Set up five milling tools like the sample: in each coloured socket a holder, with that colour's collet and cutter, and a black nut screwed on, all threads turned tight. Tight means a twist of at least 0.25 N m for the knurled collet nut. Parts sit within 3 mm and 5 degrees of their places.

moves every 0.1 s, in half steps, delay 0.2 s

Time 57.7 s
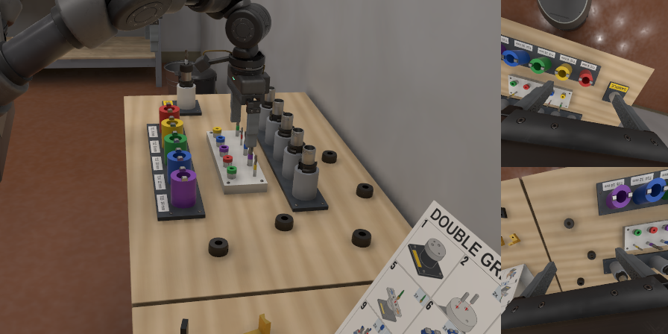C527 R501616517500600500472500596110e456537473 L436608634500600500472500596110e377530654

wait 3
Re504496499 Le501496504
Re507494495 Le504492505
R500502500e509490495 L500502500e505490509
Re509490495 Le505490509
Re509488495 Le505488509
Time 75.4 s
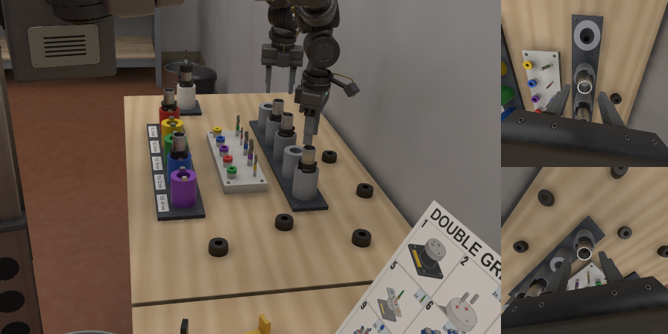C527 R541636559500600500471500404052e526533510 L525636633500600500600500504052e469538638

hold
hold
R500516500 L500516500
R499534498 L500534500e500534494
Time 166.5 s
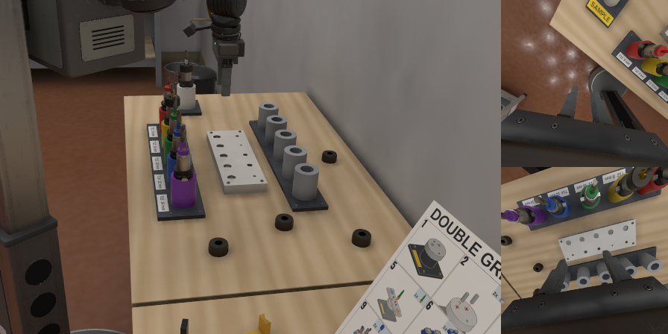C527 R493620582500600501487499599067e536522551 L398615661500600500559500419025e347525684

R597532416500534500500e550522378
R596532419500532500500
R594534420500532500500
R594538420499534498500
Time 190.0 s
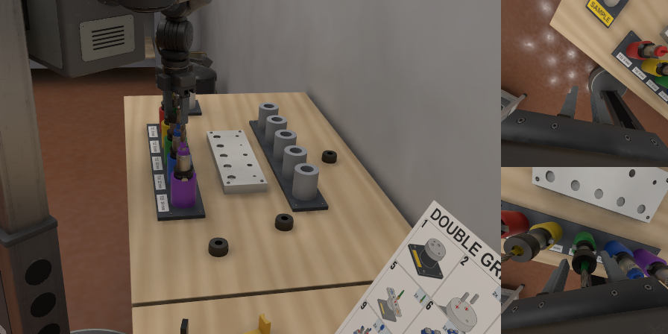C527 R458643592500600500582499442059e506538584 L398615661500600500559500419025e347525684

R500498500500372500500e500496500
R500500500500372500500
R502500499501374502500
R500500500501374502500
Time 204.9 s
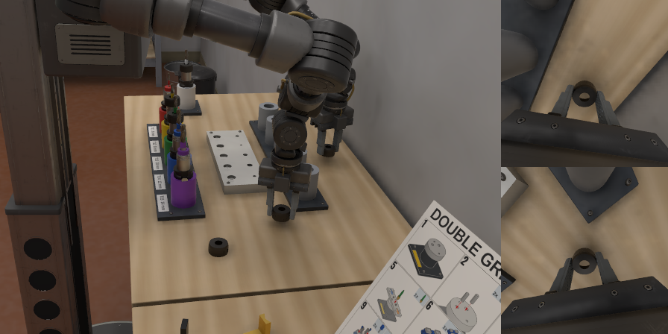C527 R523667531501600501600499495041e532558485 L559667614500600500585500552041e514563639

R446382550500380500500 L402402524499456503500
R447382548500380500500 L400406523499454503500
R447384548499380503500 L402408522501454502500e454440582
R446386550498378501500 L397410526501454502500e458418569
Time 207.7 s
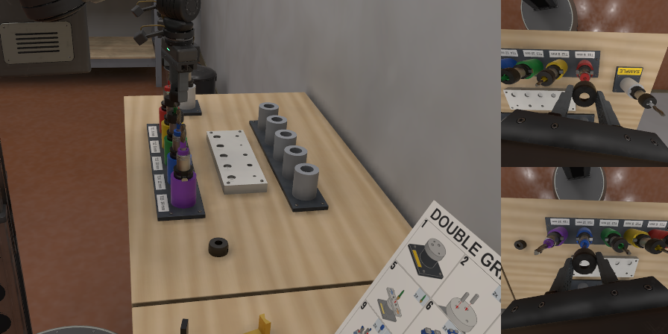C527 R463619568499600500455499589041e498512533 L448622641499600500499500600041e418530688

hold
hold
hold
hold
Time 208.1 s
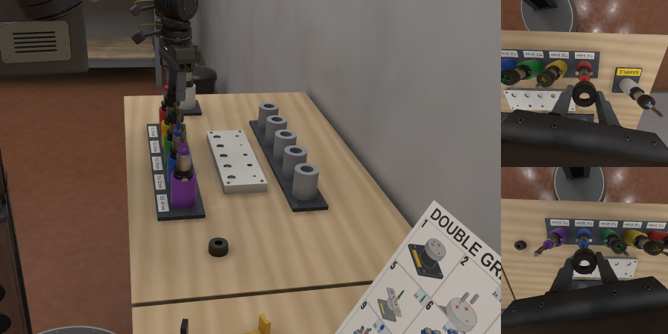C527 R461618568500600500454500589041e497512533 L446622641500600500499500600041e418530689

hold
R497512499 L496512500
R499526496 L495524498
R501522497 L497522499
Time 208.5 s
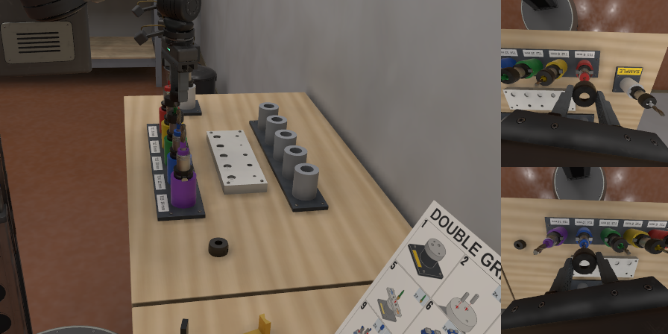C527 R462619568499600500455499589041e498513533 L447623641500600500499500600041e418530689

L502510499
R502500499
hold
hold
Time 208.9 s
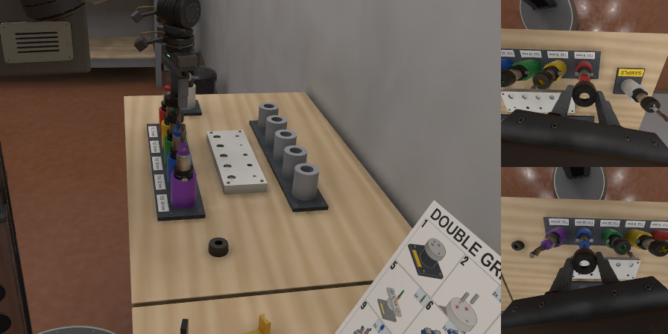C527 R463622568499600500454499589041e498516533 L447626641500600500499500600041e418533689

hold
R501520502 L499516498
R501542504 L500534500
R501562502 L500550500
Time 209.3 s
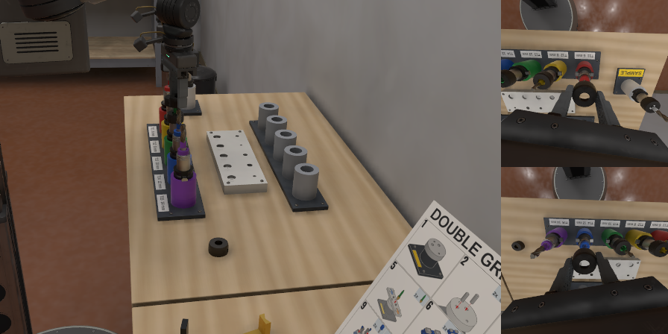C527 R462623568500600500454499589041e498517534 L447626641500600500499500600041e419533689

R501566502 L501556502
R500560500 L500550500
R499550498 L499538498
R499538498 L499528498
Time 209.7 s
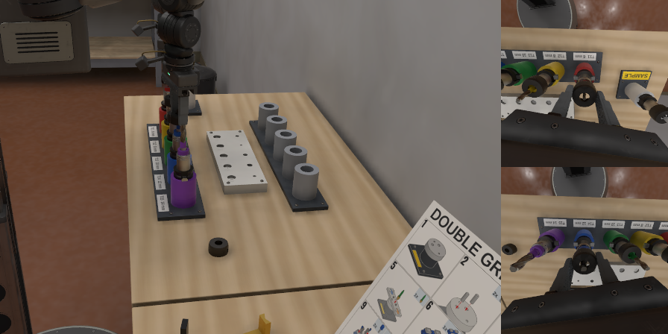C527 R463636568499600500455500589041e499528536 L447637641500600500499500600041e420541688

R499530498500508500500 L499524498500506500500
R500516500500548500500 L500514500500548500500e504502499
R498506501500594500500e511542483 L498504501500596500500e502496499
R498504501500622500500 L497504499500622500500
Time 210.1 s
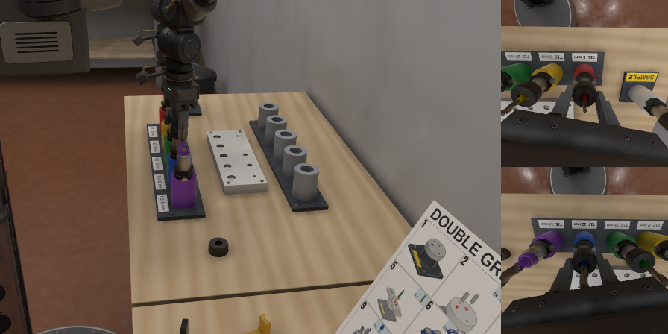C527 R463642568500600500466500594041e499534537 L447642641500600500511500599041e420544688

R498504501503628501500 L497504499500628500500e502498499
R498504501503628501500 L498504501500628500500
R498504501500630500500 L498504501500630500500
R498504501500628500500 L498504501500628500500e505496496
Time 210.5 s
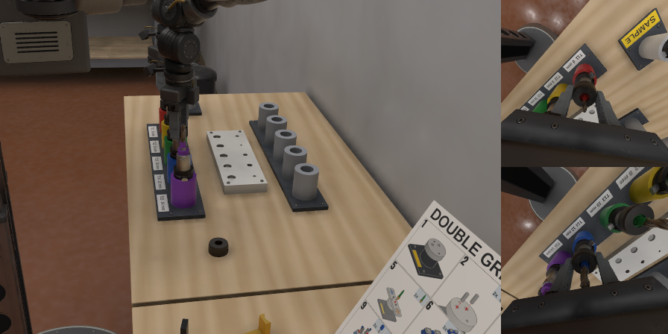C527 R463642568500600500549500587041e502541533 L447642641500600500583500555041e421543688

R498504501502628499500e504512494 L498504501500628500500
R498504501500628500500 L500504500500628500500
R498504501500630500500 L500504500500630500500
R500504500500628500500 L500504500500628500500e504498499
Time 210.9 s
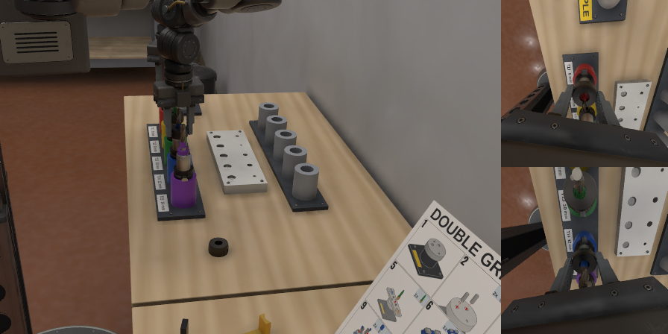C527 R463642568500600500599500515041e502545532 L447642641500600500595500470041e421542687

R500504500500628500500e499514498 L500504500500628500500
R500504500500628500500 L500504500500628500500
R500504500500628500500e497490508 L500504500500628500500e505492496
R500502500500630500500 L500504500500630500500
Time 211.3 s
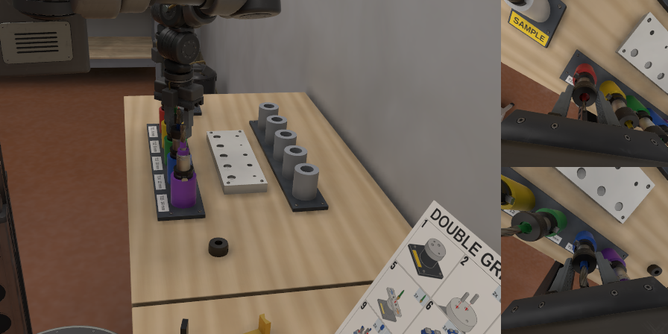C527 R462642568500600500574500433041e503548531 L447642641500600500536500407041e422541687

R500504500500630500500e497504503 L500504500500630500500
R500502500500630500500e497502503 L500504500500628500500
R500502500500630500500e496496506 L500504500500628500500
R500504500500628500500 L499504498500628500500
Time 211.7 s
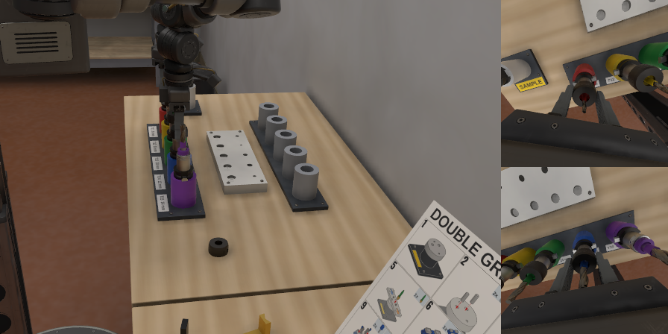C527 R462642568500600500493500400041e502547531 L447642641500600500449500414041e422540687

R500502500500628500500e501508497 L499504498500630500500
R500502500500628500500e499496503 L499504498500630500500
R500502500500628500500 L499504498500630500500e496510501
R500502500500628500500e502510495 L499504498500628500500
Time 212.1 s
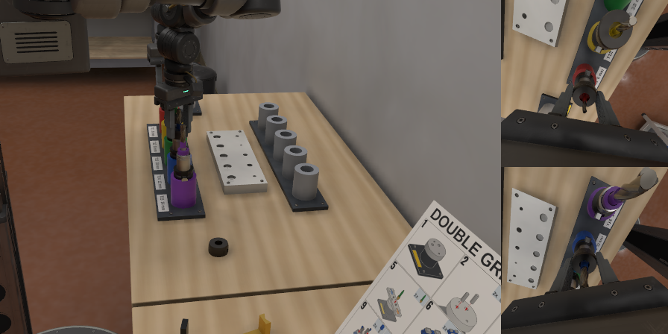C527 R462642568500600500418500443041e502547531 L447642641500600500401500485041e423539686

R499502498501620502500e500510496 L499504498500620500500
R499502498501578502500 L497504499500580500500
R499502498500532500500 L497504499500534500500
hold
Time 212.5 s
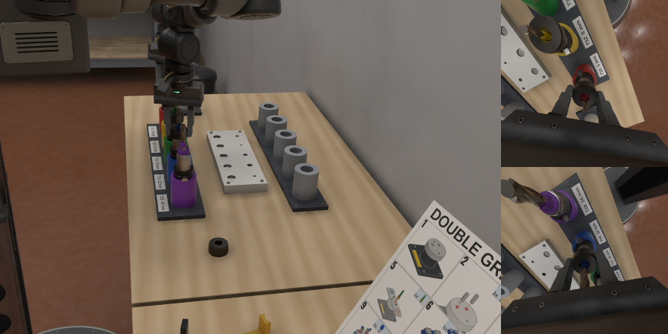C527 R463642568500600500401500517041e503548531 L447642641500600500419500558041e423540687

hold
hold
R499504498500498500510 L497504499500500500510
R499504498500498500509 L497504499500500500509
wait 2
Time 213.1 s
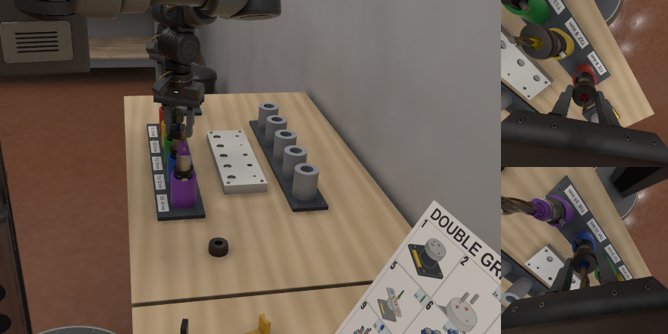C527 R463642568500600500402500520041e503548531 L447642641500600500421500561041e423540687

hold
hold
hold
R500502500
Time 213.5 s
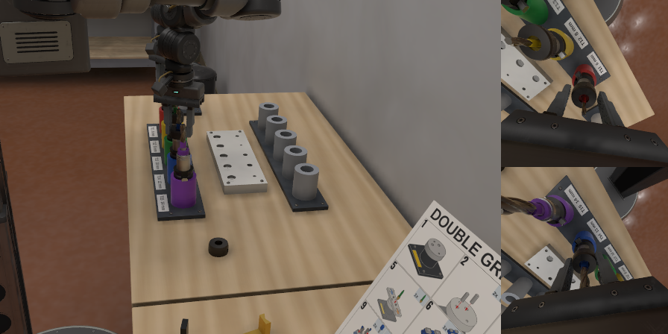C527 R463642568500600500402500520041e503548531 L446643641500600500421500561050e423540686

R501498502500472500509 L500500500500474500509
R500498500500426500500e498480507 L500500500500426500500
R500500500500388500500 L500500500500388500500
R500500500500374500500 L500500500500374500500
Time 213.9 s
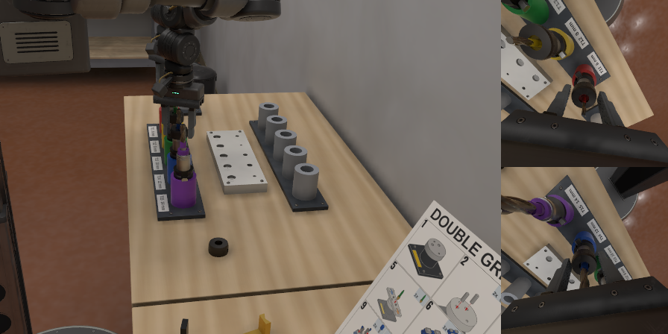C527 R462643568500600500400500507057e502547531 L447643641500600500414500551059e422541687

R500498500500374500500e495474510 L500498500500374500500
R499498498500374500500 L500500500500374500500
R499500498500372500500 L499500498500372500500
R500500500500372500500e492476512 L499500498500372500500e498506501
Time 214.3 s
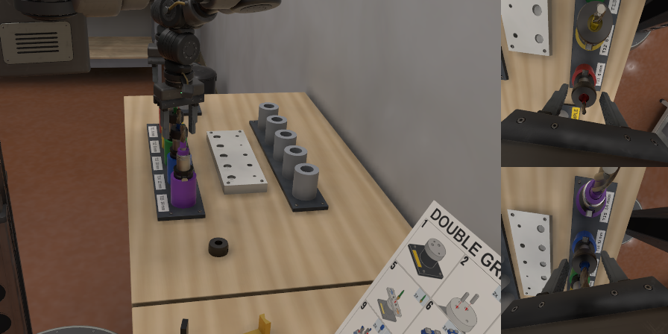C527 R462643568500600500431500428059e501542534 L447642641500600500406500467059e421542687

R500500500500372500500 L500498500500370500500
R500498500500372500500 L500498500500372500500
R499500498500372500500e501502502 L500500500500372500500e498502501
R500498500500372500500 L500500500502372499500
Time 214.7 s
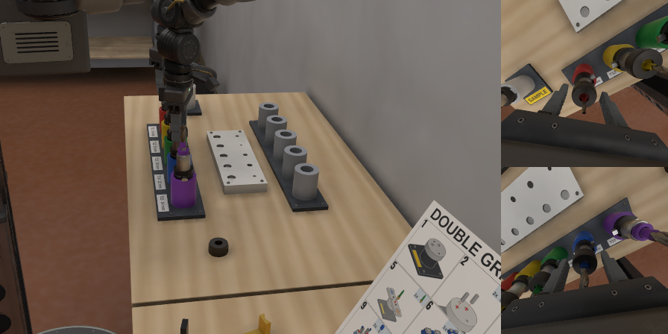C527 R462643568500600500513500401059e500538536 L447642641500600500468500405059e420544688

R500500500500374500500 L502500499502374499500
R502500499500372500500e500500496 L499500498500374500500e498504501
R500500500500372500500 L499500498500372500500
R500500500500374500500e501504497 L500500500500372500500
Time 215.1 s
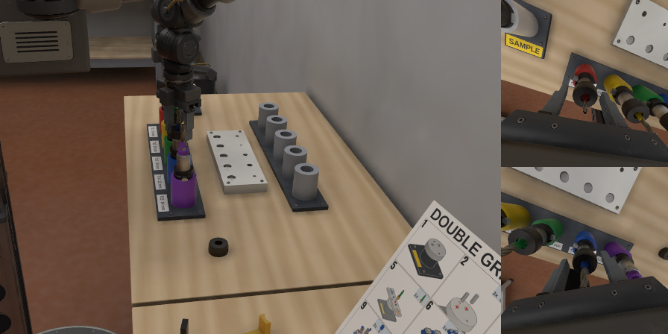C527 R463642568501600500586499449059e500537536 L447642641500600500554500416059e420544688

R500498500500372500500e503506497 L500500500500372500500
R500500500500372500500 L498498501500372500500
R500500500500372500500 L500498500500372500500
R500500500500372500500e501502497 L499500498500372500500e500502500
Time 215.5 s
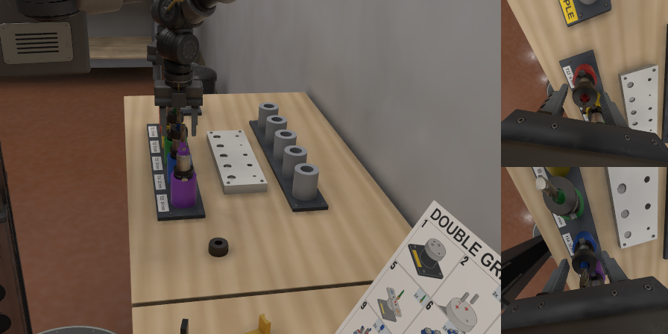C527 R462642568500600500594500535059e500538535 L446642641500600500599500489059e420545688

R498498501500372500500 L500500500500374500500
R499500498500372500500 L502498499500372500500
R501500497500400500460e500496500 L499500498500398500460
R500500500500448500460 L499500498500446500460
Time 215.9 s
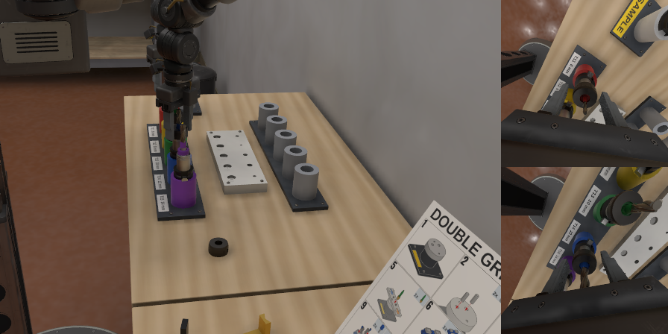C527 R462642568500600501531499595059e500537536 L447642641500600500571500571059e419546688

R500500500500484500460 L500500500500486500460
R500500500500498500460 L500500500500500500460
R500500500500500500460 L500500500500500500490
L500500500500500500490
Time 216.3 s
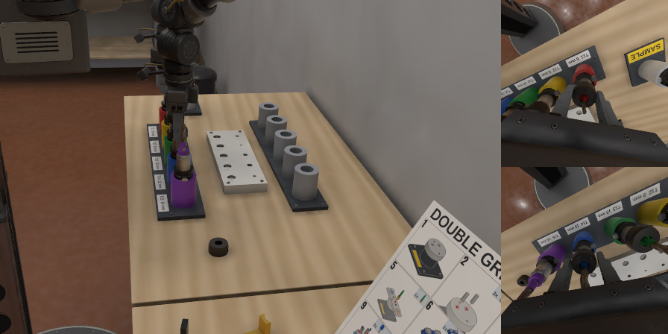C527 R462642568500600501497499600041e500537535 L447642641500600500542500591041e419547688

R500500500500528500500 L500500500500528500490
R500500500500576500500 L500500500500576500500e506490498
R500500500500612500500 L500500500500612500500
R500500500500626500500 L499500498500624500500
